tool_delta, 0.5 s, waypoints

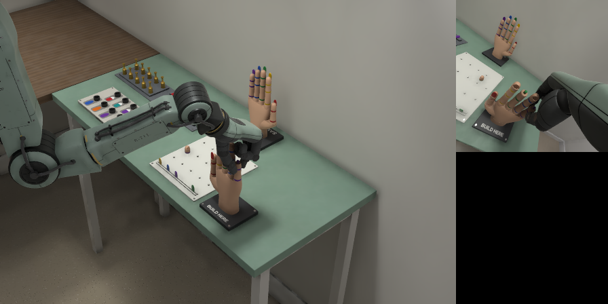R 24 898 1134, 3 100 -2, 81 -1 59, 2, tips 17 42 148, 22 72 149, 9 54 76, -13 51 68. Base. Camera 1066, 0 60 80, 100 0 0

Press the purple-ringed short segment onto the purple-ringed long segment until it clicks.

R500500499500500500508t500495500i500504500m500500500r500500500 B500500500
